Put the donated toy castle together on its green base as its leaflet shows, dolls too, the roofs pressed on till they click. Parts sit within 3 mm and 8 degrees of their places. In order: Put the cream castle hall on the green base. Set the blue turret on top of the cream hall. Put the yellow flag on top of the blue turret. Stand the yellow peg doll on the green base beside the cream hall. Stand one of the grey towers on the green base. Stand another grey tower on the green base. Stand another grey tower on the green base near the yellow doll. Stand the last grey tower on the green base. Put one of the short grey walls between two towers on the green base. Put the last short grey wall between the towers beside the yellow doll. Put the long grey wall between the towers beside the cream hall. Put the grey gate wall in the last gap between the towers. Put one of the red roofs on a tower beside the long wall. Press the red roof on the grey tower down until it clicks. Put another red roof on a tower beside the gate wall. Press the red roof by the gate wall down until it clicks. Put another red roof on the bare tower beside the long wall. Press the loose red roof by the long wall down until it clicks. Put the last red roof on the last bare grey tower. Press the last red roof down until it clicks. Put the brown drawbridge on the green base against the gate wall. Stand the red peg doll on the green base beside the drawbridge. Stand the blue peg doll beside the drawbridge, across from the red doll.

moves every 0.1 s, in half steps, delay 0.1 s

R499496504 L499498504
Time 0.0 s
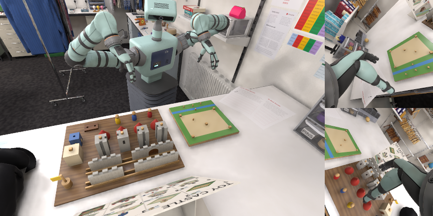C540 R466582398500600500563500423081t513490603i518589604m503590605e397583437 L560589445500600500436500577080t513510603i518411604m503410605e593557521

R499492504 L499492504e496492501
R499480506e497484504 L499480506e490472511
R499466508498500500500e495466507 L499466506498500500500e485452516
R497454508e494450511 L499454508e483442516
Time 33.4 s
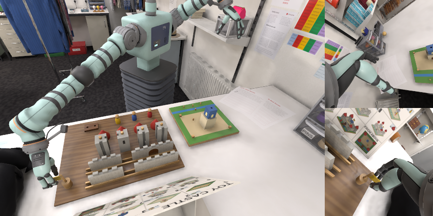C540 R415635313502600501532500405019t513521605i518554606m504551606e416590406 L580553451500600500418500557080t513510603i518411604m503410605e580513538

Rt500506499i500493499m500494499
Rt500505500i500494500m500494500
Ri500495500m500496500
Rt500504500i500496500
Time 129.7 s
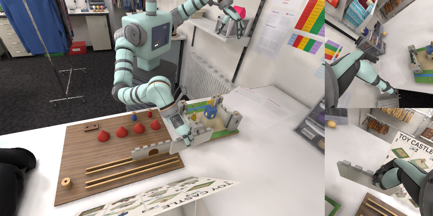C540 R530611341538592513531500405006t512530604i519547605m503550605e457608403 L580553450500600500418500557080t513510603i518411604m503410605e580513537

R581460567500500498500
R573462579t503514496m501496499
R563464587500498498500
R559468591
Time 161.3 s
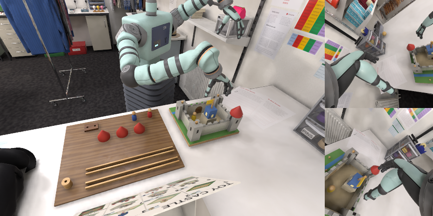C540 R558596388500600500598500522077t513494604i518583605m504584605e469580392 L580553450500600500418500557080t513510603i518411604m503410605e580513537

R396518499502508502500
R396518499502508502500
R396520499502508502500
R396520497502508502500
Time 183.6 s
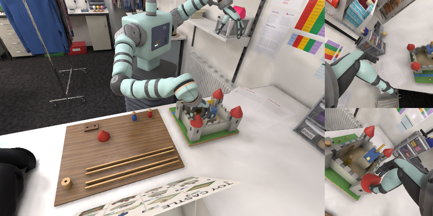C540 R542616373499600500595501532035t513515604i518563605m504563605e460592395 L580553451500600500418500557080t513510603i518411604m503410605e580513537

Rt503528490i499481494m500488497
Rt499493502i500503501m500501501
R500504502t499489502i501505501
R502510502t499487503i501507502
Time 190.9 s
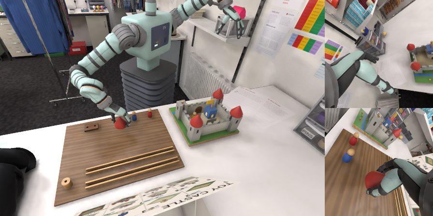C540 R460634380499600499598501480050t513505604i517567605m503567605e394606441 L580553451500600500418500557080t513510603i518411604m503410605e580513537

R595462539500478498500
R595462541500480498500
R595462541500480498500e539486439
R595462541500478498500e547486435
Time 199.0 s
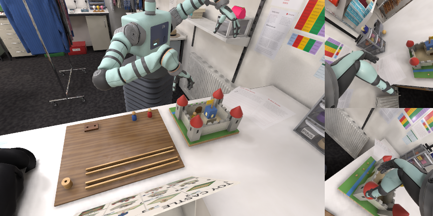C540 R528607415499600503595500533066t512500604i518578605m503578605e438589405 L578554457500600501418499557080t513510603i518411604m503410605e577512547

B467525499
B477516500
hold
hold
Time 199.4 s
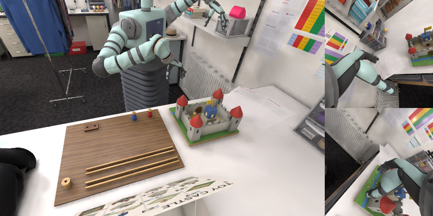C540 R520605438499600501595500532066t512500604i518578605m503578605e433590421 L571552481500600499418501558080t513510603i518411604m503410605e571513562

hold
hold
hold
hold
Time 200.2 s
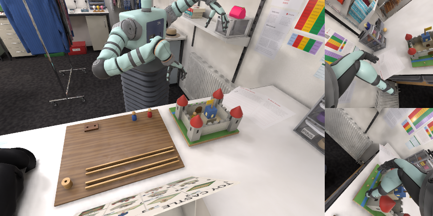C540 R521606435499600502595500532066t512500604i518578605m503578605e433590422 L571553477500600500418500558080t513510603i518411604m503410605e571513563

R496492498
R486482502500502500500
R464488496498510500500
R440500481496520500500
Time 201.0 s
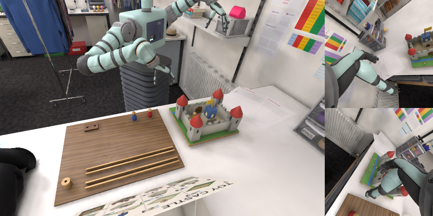C540 R503608425499600499600501508066t512500604i518578605m503578605e414588428 L571553476500600500418500558080t513510603i518411604m503410605e571513563

R418524467494538502500e429522557
R418524469494538502500e437528561
R416526467494538504500e445530563
R416526465494536504500
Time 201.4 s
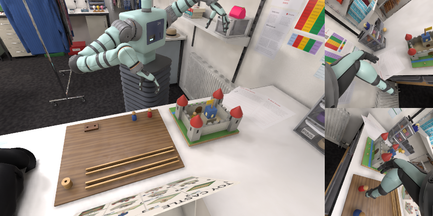C540 R485614417498600495598501480066t512500604i518578605m503578605e398592440 L572553476500600500418500558080t513510603i518411604m503410605e571513563

R416526463494538502500
R416528463494538502500
R416528465494538504500e473530562
R416526465494538504500
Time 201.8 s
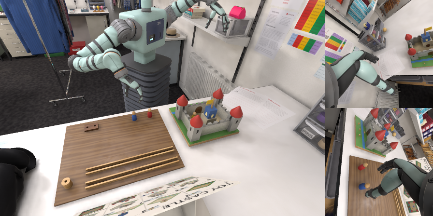C540 R466621408496600493589500454066t512500604i518578605m503578605e388598455 L572553476500600500418500558080t513510603i518411604m503410605e571513563

R418526465494538502500
R418528465494538502500
R416528465494538502500e495530550
R416528465494538502500e501530544
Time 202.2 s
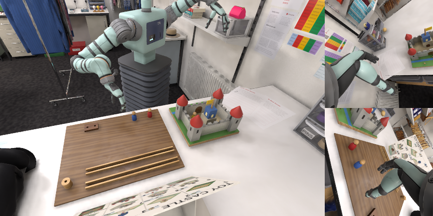C540 R448627400492599490572499431066t512500604i518578605m503578605e384604467 L572553476500600500418500558080t513510603i518411604m503410605e571513563

R418528465494538502500e506528536
R418528465494538502500
R420532467494538502500
R424532469494536502500
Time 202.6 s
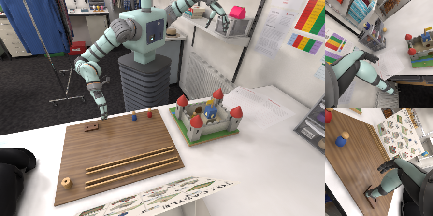C540 R430633392489599489550496413066t512500604i518578605m503578605e385609475 L572553476500600500418500558080t513510603i518411604m503410605e571513563

R436530473496528502500
R454526481496518502500
R476522490498510502500
R492520498
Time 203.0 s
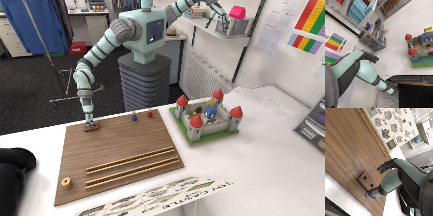C540 R417640386486598489534494406066t512500604i518578605m503578605e387613478 L571553476500600500418500558080t513510603i518411604m503410605e571513563

hold
hold
hold
R502512502t500505500i500495500m500495500
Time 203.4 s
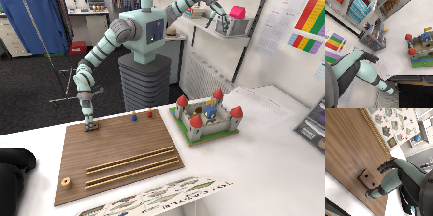C540 R417642386486598489533494406066t512500604i518578605m503578605e388614479 L572553476500600500418500558080t513510603i518411604m503410605e571513563

R504526502498500500500
R504526502t500505500i500496500m500495500e516520508
R502520502t500505500i500495500m500495500e514516506
R502508502t500505500m500495500
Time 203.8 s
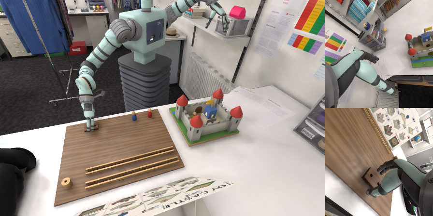C540 R418648386486598488533494406056t513505605i518573605m503573605e390617480 L572553476500600500418500558080t513510603i518411604m503410605e571513563

Rt500504500i500495500m500495500
R500500502t501505500i500495500m500495500
Rt501505500i500495500m500495500
Ri500495500m500495500
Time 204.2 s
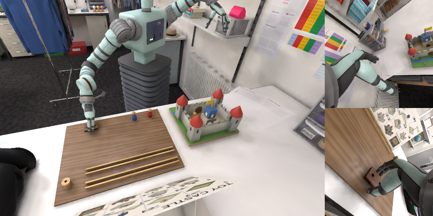C540 R418648386486598488533494406047t512508604i517567605m503566605e391618480 L572553476500600500418500558080t513510603i518411604m503410605e571513563

Rt501505500i500495500m500495500
Rt501505500i500495500m500495500
Rt501506500i500495500m500495500
Ri500494500m500495500
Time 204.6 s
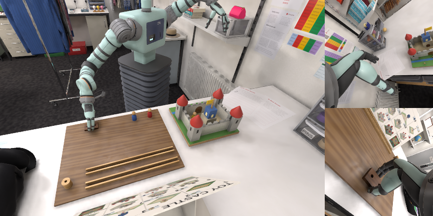C540 R418648386485598489533494406039t512509604i517561605m503560605e391618480 L572553476500600500418500558080t513510603i518411604m503410605e571513563

Rt501502500i500499500m501500500
Rt501506500i500498499m500500499
Rt501511499i500495498m500498499
Rt501514499i500493498m500497499
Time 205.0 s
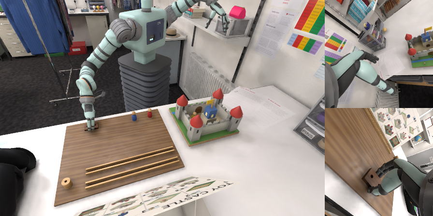C540 R418648386485598489533494406038t512509604i518559605m504559605e391618480 L572553476500600500418500558080t513510603i518411604m503410605e571513563

Ri500494499
R500496502t502513499i500494499m500496499
R500484502i500493499
R504468502498496500500
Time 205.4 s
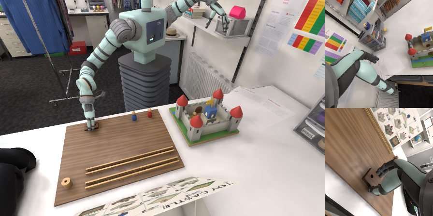C540 R418648386486598489533494406036t512511605i518559605m504559605e391618480 L572553476500600500418500558080t513510603i518411604m503410605e571513563

R514442502500488500500t501509499i500495499m500497499
R530422504500478500500
R558428507500470500500i499494499
R582442509500466500500t500511499
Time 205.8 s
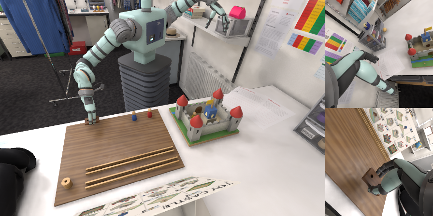C540 R423635386487598487544494410036t513510604i518559605m503559605e386612477 L571553476500600500418500558080t513510603i518411604m503410605e571513563

R596456509500464500500t500512498i500493498m500496499e507484452
R602466509500464500500i500492498e517490446
R604468511500464500500
R604468515500464500500t501512499
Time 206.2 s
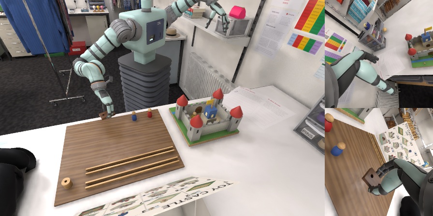C540 R444627388490598483566494425036t512511604i518559605m503559605e387607466 L572553476500600500418500558080t513510603i518411604m503410605e571513563

R602468519500464498500
R600468521502464498500
R602466523502462498500e537482438
R602468525500462498500e543484441
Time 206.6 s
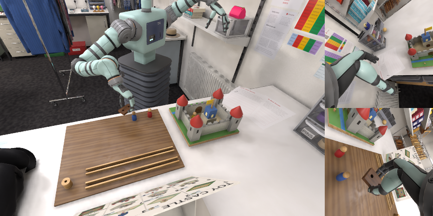C540 R466621391494598482584495446036t512511604i518559605m503559605e392602453 L572553476500600500418500558080t513510603i518411604m503410605e571513563

R600468527500464498500e545480441
R600468531500464500500e551478441
R598466533500464500500e557478443
R598466535500464498500e563478447
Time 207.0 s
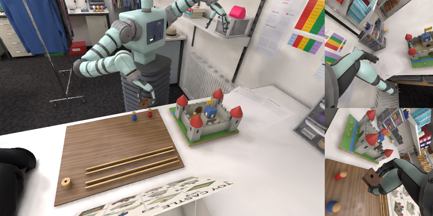C540 R488615397499598481595496470036t512511604i518559605m503559605e402598439 L572553476500600500418500558080t513510603i518411604m503410605e571513563

R598468537500464498500e567484451
R596466539502464498500e577486453
R595466541502464498500e581492459
R595466543500462498500e588494465
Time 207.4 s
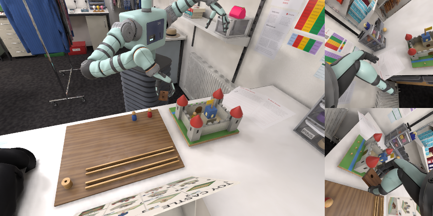C540 R509608405503598482600496497036t512511604i518559605m503559605e417593428 L572553476500600500418500558080t513510603i518411604m503410605e571513563

R593468547500462498500e592496471
R593468549500464498500e596496477
R589468549500468498500e598496483
R585468551500472498500e596496491
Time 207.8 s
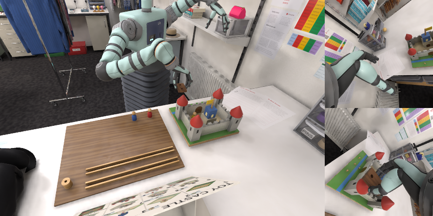C540 R530602414508598484597496524036t512511604i518559605m503559605e437591421 L572553476500600500418500558080t513510603i518411604m503410605e571513563

R577478549500480498500
R567494543500490498500
R554530535
R542562529
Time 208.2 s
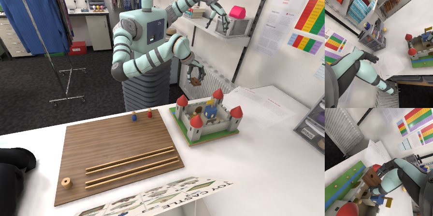C540 R546601423510598485593496536036t512511604i518559605m503559605e455590420 L572553476500600500418500557080t513510603i518411604m503410605e571513563

R528586520
R518598514e506568534
R510602510e500568538
R506598508e496558536
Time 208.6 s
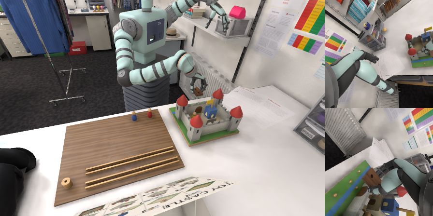C540 R552621427510598486593496535036t512511604i518559605m503559605e459601426 L572553476500600500418500558080t513510603i518411604m503410605e571513563

R502584506e494546530
R500568506
R500546504t501511499i500494499m500497500
R500526504t501509499i500495499
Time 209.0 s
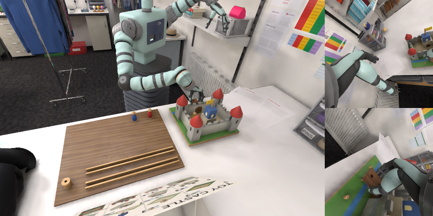C540 R552639427510598486593495535036t512511604i518559605m503559605e457612432 L572553476500600500418500558080t513510603i518411604m503410605e571513563

R498512502
hold
hold
R500496504
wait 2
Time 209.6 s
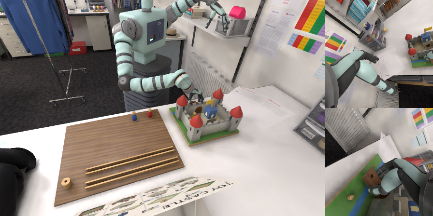C540 R552641427511598485593495535036t512510604i518559605m503559606e457614434 L572553476500600500418500558080t513510603i518411604m503410605e571513563

R500498502498498500500
R498500500498496498500
R498502500498498498500
R498504502
R500506502
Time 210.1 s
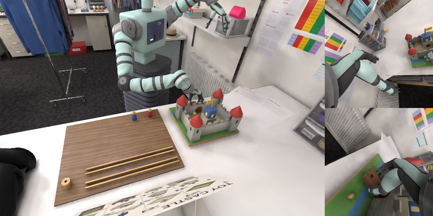C540 R552642427512598484593495537036t512510604i518559605m503559606e456614434 L572553476500600500418500558080t513510603i518411604m503410605e571513563

R500508502
R500508504
R500508504
R498506502
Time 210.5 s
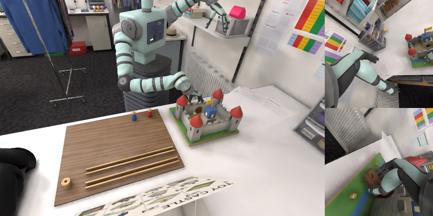C540 R552644427512598484593495537036t512510604i518559605m503559606e456615435 L572553476500600500418500558080t513510603i518411604m503410605e571513563

R498502502
Rt500510499m500496498
Rt500511499i499493498
Rt501512499i499492498
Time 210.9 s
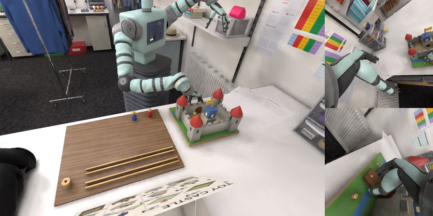C540 R552645427512598484593495537036t512511604i518559605m503559605e456615435 L572553476500600500418500558080t513510603i518411604m503410605e571513563

Rt500507499i500496499m500497499
R500498502t500501500i501500500m500499500
R500496502t500499500i501501500m500501500
R498496502t500499500i500502500m500502500
R498496502t500498500i500502500m500503500 L498496504
R498494502t500497500i500503500m500503500
R500488504t500494500i500509500m500509500
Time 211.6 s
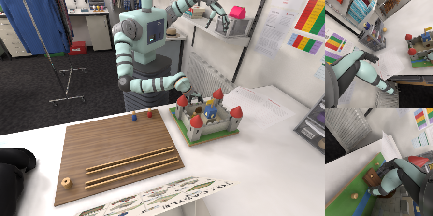C540 R552645427511598484593495537039t512509604i518561605m503561605e456615435 L572553476500600500418500558080t513510603i518411604m503410605e571513563

R500478504t500497500
R492472504t501501500
R476470508t501504500
R454470513502500502500
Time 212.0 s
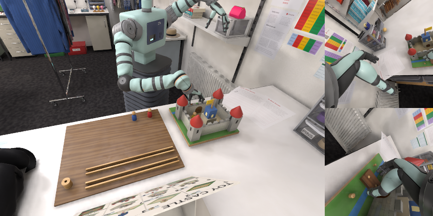C540 R552642427512598484593495537052t512505604i518569605m503569605e455614434 L572553476500600500418500558080t513510603i518411604m503410605e571513563

R428472519506500504500e440492493
R410476521508502504500e422492495
R404482523508502504500e412486497
R402486517508502506500e410478499
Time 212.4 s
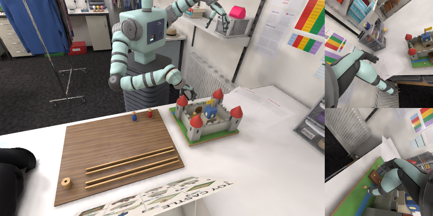C540 R537636430510599487593495536049t513508604i518570605m503570605e442612432 L572553476500600500418500558080t513510603i518411604m503410605e571513563

R402484505508502506500e410470503
R404486489508502506500e412464507
R408486471508500506500e420460507
R413486453508500506500e432460509
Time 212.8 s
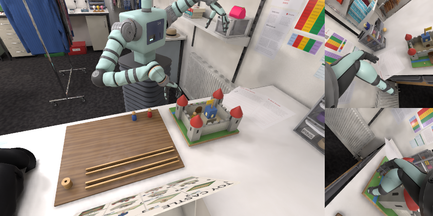C540 R516634431507599492594497534049t513508604i518570605m503570605e422606433 L571553476500600500418500558080t513510603i518411604m503410605e571513563

R419486441508502506500e444462507
R427488437506502506500e458466505
R435492441506502506500e468472506
R445494449e478480506
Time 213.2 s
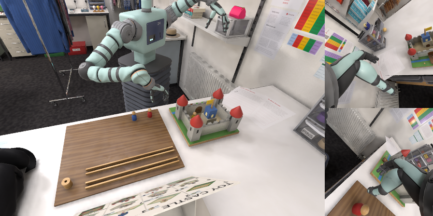C540 R498631419503600497594498533049t513508604i518570605m503570605e409598435 L571553476500600500418500558080t513510603i518411604m503410605e571513563

R458500463502502504500
R472508478
R486512492
R498512500
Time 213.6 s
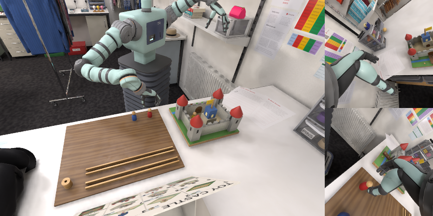C540 R489632411501600500595499532049t513508604i518570605m503570605e405596436 L572553476500600500418500558080t513510603i518411604m503410605e571513563

hold
R500498502
hold
hold
R498508504t500505500i500495500m500496500
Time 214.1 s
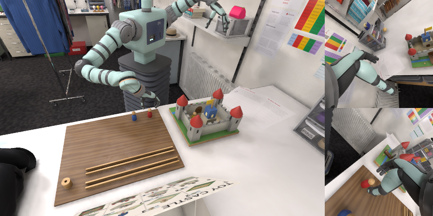C540 R488634410500600500595500532049t513508604i518570605m503570605e405597437 L572553476500600500418500558080t513510603i518411604m503410605e571513563

R498524504t500506500m500495500
R500538502i500495500m500495500
R500544502t500504500i500495500m500495500
R500536502t500504500i500495500m500495500
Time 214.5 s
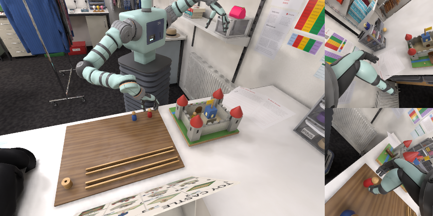C540 R488639410500600500595500532040t513513604i518565605m503565605e406600438 L572553476500600500418500558080t513510603i518411604m503410605e571513563

R500522504t500504500i500495500m500495500
R498510504t500504500i500495500m500495500
Rt500504500i500495500m500495500
Rt500504500i500495500m500495500
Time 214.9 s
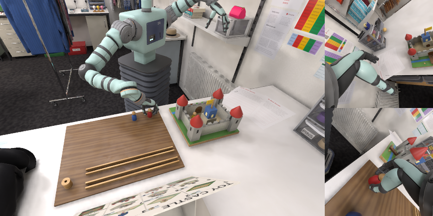C540 R488646410500600500595500532029t513517604i518559605m503559605e406603440 L572553476500600500418500558080t513510603i518411604m503410605e571513563

Rt500504500i500495500m500495500
Rt499504500i500495500m500495500
Rt499499500i500495500m500495500
Rt500503499i500498499m500499499
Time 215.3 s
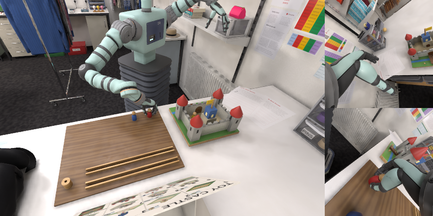C540 R488646410500600500595500532021t513521605i518554606m503554606e406603440 L572553476500600500418500558080t513510603i518411604m503410605e571513563

Rt501508499i499497499m500499499
Rt501509498
Rt501509498i500496499m500498499
Rm500497499
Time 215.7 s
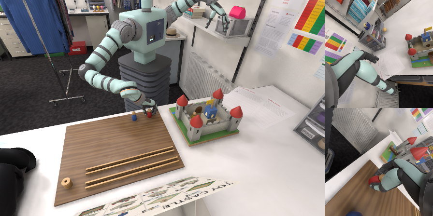C540 R488646410500600500595500532019t513522604i518553605m503554605e406603440 L572553476500600500418500558080t513510603i518411604m503410605e571513563

Rt500507499
R500494504m501496499
R500482502
R504468504
